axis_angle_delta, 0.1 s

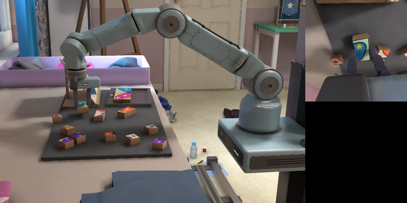R 716 -15 62, 0 0 -100, -98 -18 0, 31. Camera 625 1346 482, -12 -95 -30, -99 12 1

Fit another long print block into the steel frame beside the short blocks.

position: -2.2 -0.5 2.3; rotation: 0.00 0.00 1.00 5.0; gripper: 2.6
